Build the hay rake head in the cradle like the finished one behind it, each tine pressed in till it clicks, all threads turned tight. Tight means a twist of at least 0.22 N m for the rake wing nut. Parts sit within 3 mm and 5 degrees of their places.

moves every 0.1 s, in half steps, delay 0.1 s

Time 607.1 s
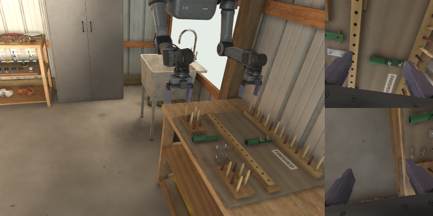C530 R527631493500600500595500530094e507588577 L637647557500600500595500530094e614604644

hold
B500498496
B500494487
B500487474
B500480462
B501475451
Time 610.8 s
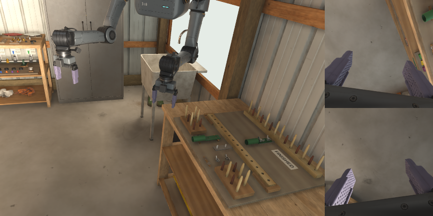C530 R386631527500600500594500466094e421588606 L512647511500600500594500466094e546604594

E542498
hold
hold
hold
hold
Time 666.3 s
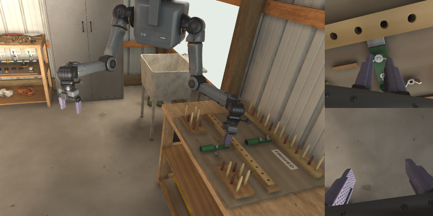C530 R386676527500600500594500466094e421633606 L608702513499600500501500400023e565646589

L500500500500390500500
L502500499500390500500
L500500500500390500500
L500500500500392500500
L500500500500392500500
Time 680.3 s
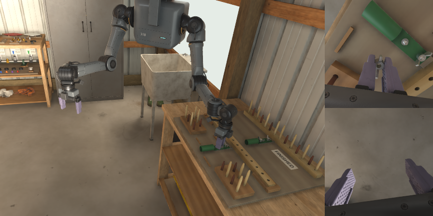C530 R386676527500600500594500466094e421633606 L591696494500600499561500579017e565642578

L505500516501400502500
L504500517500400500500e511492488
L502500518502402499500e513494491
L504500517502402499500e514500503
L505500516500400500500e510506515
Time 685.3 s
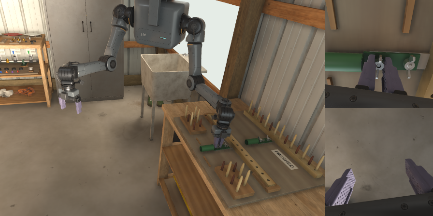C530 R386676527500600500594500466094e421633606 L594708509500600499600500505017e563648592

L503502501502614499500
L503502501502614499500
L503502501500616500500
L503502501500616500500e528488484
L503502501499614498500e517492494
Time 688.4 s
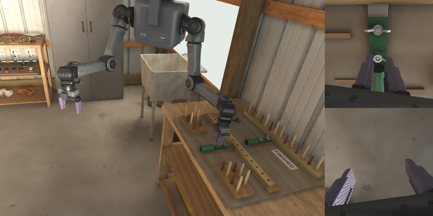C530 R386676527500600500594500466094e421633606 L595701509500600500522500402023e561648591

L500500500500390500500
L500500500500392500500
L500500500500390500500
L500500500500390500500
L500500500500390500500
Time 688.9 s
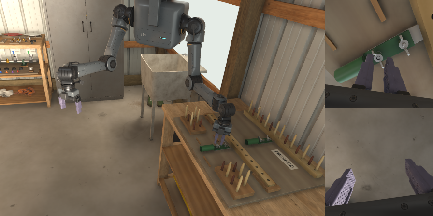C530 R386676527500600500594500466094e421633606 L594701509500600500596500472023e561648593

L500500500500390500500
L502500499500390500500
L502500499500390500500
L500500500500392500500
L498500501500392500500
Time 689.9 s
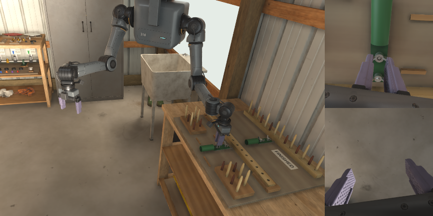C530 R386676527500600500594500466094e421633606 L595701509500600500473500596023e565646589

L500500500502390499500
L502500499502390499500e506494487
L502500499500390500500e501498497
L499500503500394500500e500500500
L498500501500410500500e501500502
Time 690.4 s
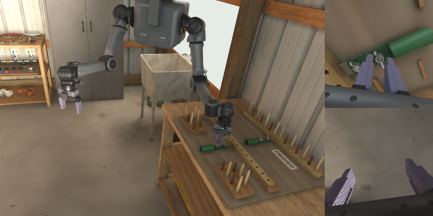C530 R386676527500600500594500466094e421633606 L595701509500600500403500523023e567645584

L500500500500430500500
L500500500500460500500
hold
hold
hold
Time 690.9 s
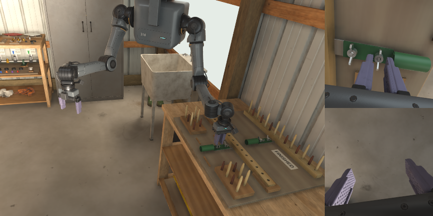C530 R386676527500600500594500466094e421633606 L594701509500600500405500470023e567644583

L501516502
L499530503
L497530502e468504499
L498522501500500500477e479502501
Le487500499
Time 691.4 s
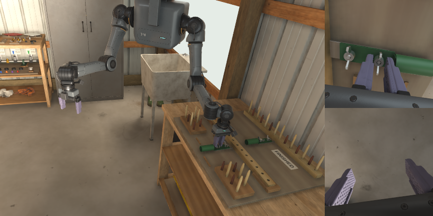C530 R385676527500600500594500466094e421633606 L594706509500600500404500470023e562645583

L500502500
hold
L502500499500504500500
L500500500500530500500
L500500500499560498500
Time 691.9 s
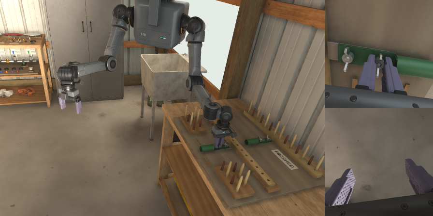C530 R386676527500600500594500466094e421633606 L594707509500600500404500471017e560645582

L500500500500586500500
L500500500500606500500
L500500500500614500500
L500502500500614500500
L500502500500614500500
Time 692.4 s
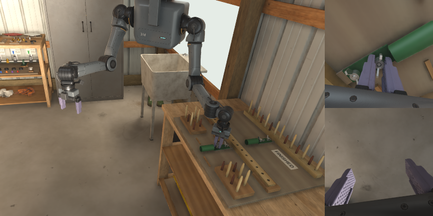C530 R386676527500600500594500466094e421633606 L594708509500600500415500553017e561647589

L500500500500614500500
L500502500500616500500
L498502501500616500500
L499502503500614500500
L499502503500614500500
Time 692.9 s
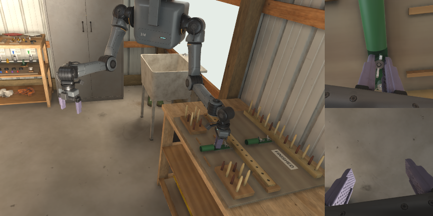C530 R386676527500600500594500466094e421633606 L595708509500600500509500600017e561648593

L499502503500614500500
L499502503500614500500
L499502503500614500500
L499502503500614500500
L501502502502614499500
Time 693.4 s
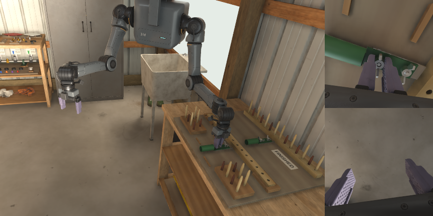C530 R386676527500600500594500466094e421633606 L594708509500600500593500536017e562648593

L501502502502614499500
L502502503500614500500
L502502503500614500500e520492480
L502502503502614499500
L503502501502614499500
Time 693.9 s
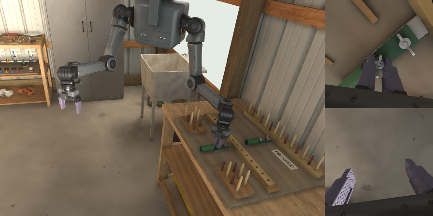C530 R386676527500600500594500466094e421633606 L594708509500600499574500433017e565647590

L503502501500614500500
L503502501499614498500e529490486
L503502501499614498500e516494495
L503502501500614500500e506498501
L503502501500614500500e504498502
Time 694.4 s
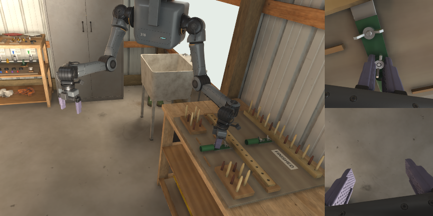C530 R386676527500600500594500466094e421633606 L594708509500600500474500404017e571644585

L503502501499612498500e502500503
L503502501499594498500e501502502
L503502501500572500500e504500500
L503502501500540500500
hold
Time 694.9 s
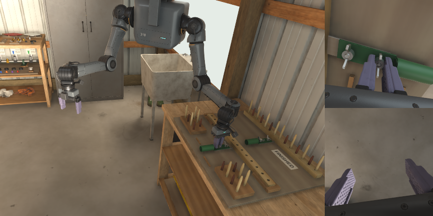C530 R386676527500600500594500466094e421633606 L594708509500600500406500465017e571644585

hold
L502502499500500500510
L502502499500498500506
hold
hold
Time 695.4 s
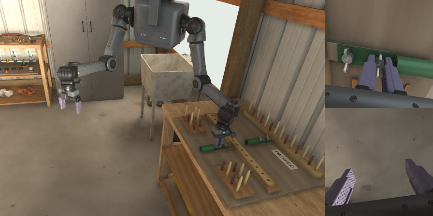C530 R386676527500600500594500466094e421633606 L594708509500600500404500471017e572644585

L502496499
L499474498500488500500e462506496
L499456498500472500500
L497468502500442500500
L501488502502412499500
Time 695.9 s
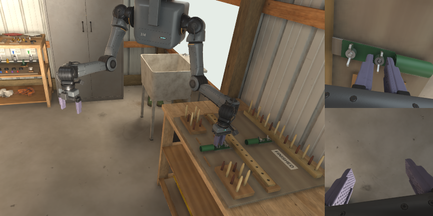C530 R386676527500600500594500466094e421633606 L594703509500600500408499461023e565645584

L501500502502398499500
L500500500500392500500
L500500500500390500500
L500500500499390498500
L500500500499390498500
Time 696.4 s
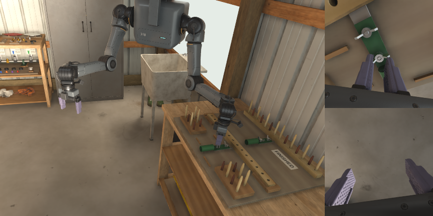C530 R386676527500600500594500466094e421633606 L594701509499600500480500402023e561647589

L500500500500390500500
L500500500500390500500
L500500500500392500500
L500502500500392500500
L500500500500390500500
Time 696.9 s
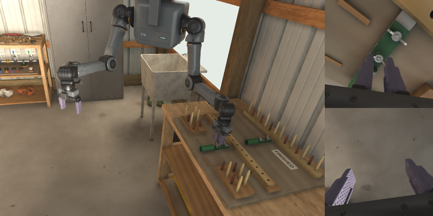C530 R386676527500600500594500466094e421633606 L594701509500600500576500434023e561648593

L500500500500390500500
L500500500500390500500
L500500500500390500500
L500500500500390500500
L500500500500390500500
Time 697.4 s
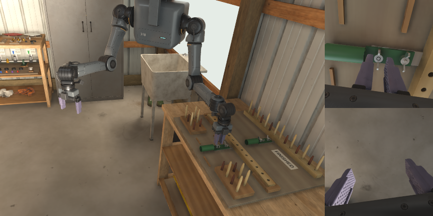C530 R386676527500600500594500466094e421633606 L594702509500600500594500535023e562648594

L500500500500390500500
L499500498500390500500
L500500500500390500500
L502498499500392500500
L500500500501390502500
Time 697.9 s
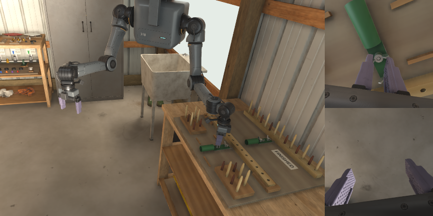C530 R386676527500600500594500466094e421633606 L594702509500600499515501599023e564647592

L500500500501390502500
L500500500500390500500
L500500500500390500500
L500500500502390499500e508494483
L502500499502390499500e506498494
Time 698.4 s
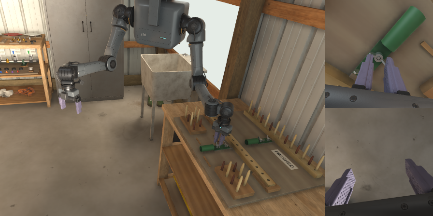C530 R386676527500600500594500466094e421633606 L594702510500600499421500561023e566645586

L500500500500394500500e502500499
L500500500500408500500e500500500
L500500500500430500500
L500500500500462500500e499500503
L500500500500488500500
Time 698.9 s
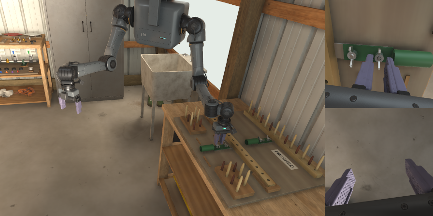C530 R386676527500600500594500466094e421633606 L594702509500600500403500475023e567645585

hold
hold
L499514498
L499530498
L497530499
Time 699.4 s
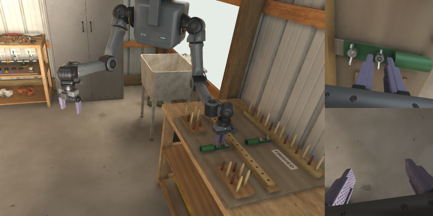C530 R386676527500600500594500466094e421633606 L595703509500600500405500470023e565645585

L500522500500500500477
L503512501
hold
hold
hold
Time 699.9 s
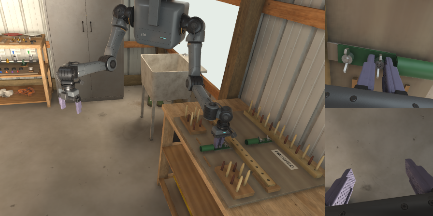C530 R386676527500600500594500466094e421633606 L594708509500600500405500470017e560645583

hold
L500500500500506500500
L500500500500530500500
L500500500500558500500
L500500500500586500500
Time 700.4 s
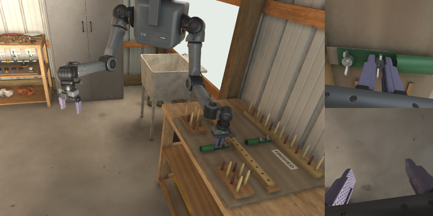C530 R386676527500600500594500466094e421633606 L594708509500600500401500486017e560645584

L500500500500606500500
L500500500500614500500
L500500500500616500500
L500500500500614500500
L501500502500614500500
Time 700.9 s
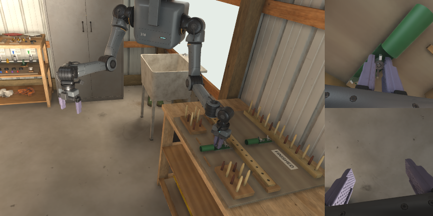C530 R386676527500600500594500466094e421633606 L594708509500600500437500578017e561647590

L501500502500614500500
L500500500500614500500
L500500500500616500500
L500500500500614500500
L501500502500614500500
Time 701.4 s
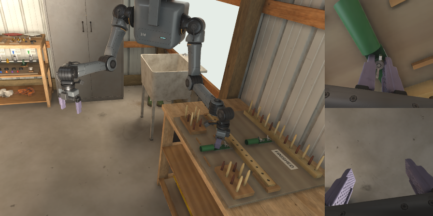C530 R386676527500600500594500466094e421633606 L594708509500600500541500591017e561648593

L501500502500614500500
L500500500500614500500
L500500500500614500500
L500500500500614500500
L500500500500614500500
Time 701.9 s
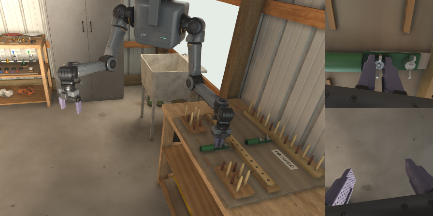C530 R386676527500600500594500466094e421633606 L594708509500600500600500504017e562648593

L500500500500614500500
L500500500500616500500e522492479
L500500500500614500500
L500500500500614500500
L501500502500614500500
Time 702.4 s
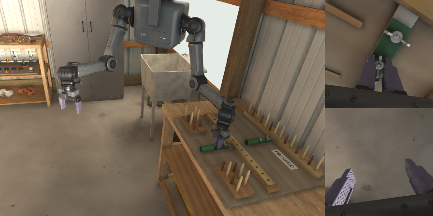C530 R386676527500600500594500466094e421633606 L594708509500600500549500413017e567646588

L501500502500614500500e525490487
L501500502502614499500e511496495
L501500502499614498500e504498500
L501500502500616500500e501500502
L501500502500612500500e496502500
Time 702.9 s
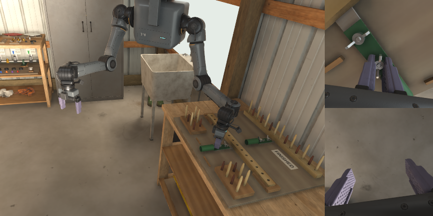C530 R386676527500600500594500466094e421633606 L594708509500600500444500417017e572644586

L501500502500594500500e500500500
L501500502500572500500e502500499
L501500502500540500500
L501500502502514499500
hold
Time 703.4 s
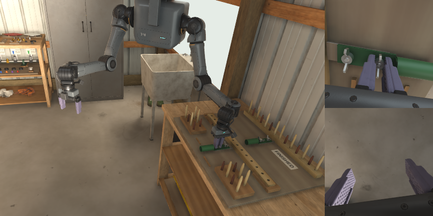C530 R386676527500600500594500466094e421633606 L594708509500600500405500470017e572644585

L501500502500498500500
hold
L501500502500498500510
L501500502500500500506
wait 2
L501500502500498500500
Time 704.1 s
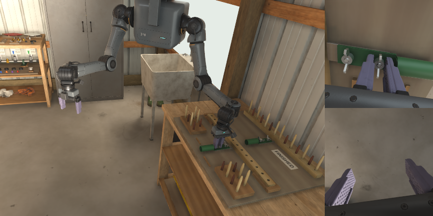C530 R386676527500600500594500466094e421633606 L594708509500600500404500471023e573644585

hold
L499496498500498500500
L501474497500488500500e459506495
L499454498500472500500
L497468502500442500500
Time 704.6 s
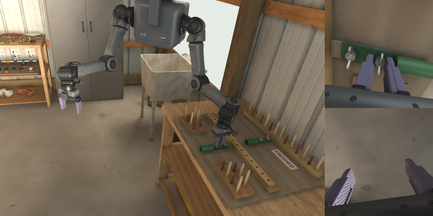C530 R386676527500600500594500466094e421633606 L595704509500600500407500464023e569645585

L500490500502414499500
L501500502502398499500
L500500500500392500500
L498500501500392500500
L500500500499390498500
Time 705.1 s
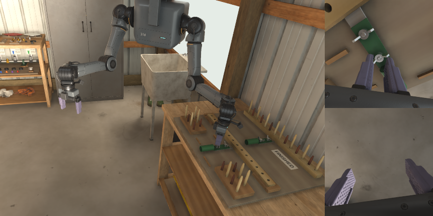C530 R386676527500600500594500466094e421633606 L594702509500600500469500405023e561646587

L502500499499390498500
L500500500500390500500
L500500500500390500500
L500500500500392500500
L500500500500392500500
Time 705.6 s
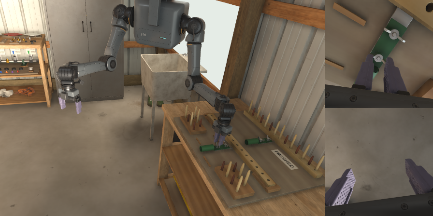C530 R386676527500600500594500466094e421633606 L594702509500600500568500427023e561648592

L500500500500390500500
L500500500500390500500
L500500500500390500500
L500500500500390500500
L500500500500390500500
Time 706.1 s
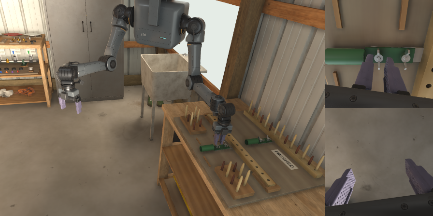C530 R386676527500600500594500466094e421633606 L594702509500600500597500524023e561648594

L500500500500390500500
L500500500500390500500
L500500500500390500500
L500500500500390500500
L502498499500390500500
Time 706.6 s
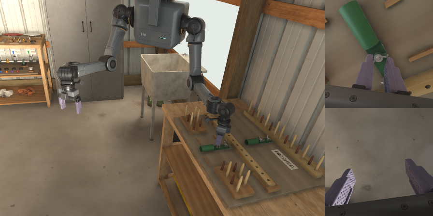C530 R386676527500600500594500466094e421633606 L594702509500600499526500597023e563648592

L500500500501390502500
L500500500501390502500
L500500500502390499500
L499500498502390499500
L500500500500392500500e506494484
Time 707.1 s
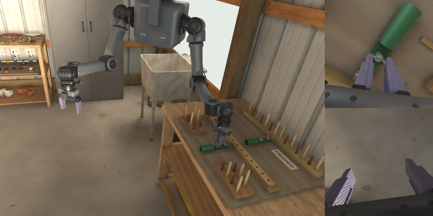C530 R386676527500600500594500466094e421633606 L594702509500600500428500569023e566646587

L500500500500392500500e501498494
L501500502500394500500e500500500
L500500500500408500500e500500500
L500500500500428500500e499502503
L500500500500460500500
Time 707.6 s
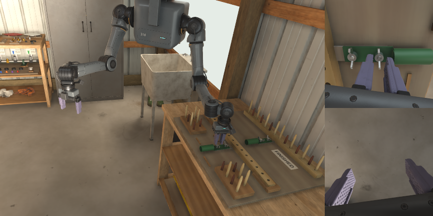C530 R386676527500600500594500466094e421633606 L594702509500600500402500481023e567645585

hold
hold
L500516500
L500532500
L497532499
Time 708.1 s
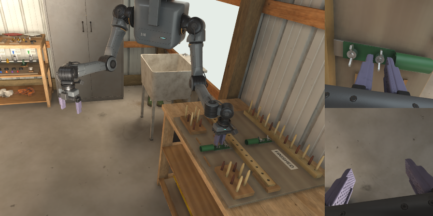C530 R386676527500600500594500466094e421633606 L595704509500600500405500470023e565645584

L499522498500500500477
L502512499
L500504500
hold
hold
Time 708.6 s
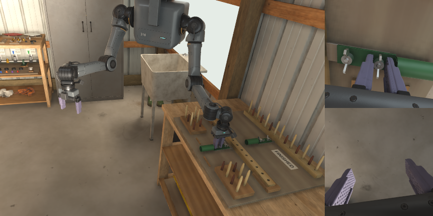C530 R386676527500600500594500466094e421633606 L594708509500600500405500470023e560645582

hold
hold
hold
L500500500500504500500
L500500500500530500500
L500500500500560500500
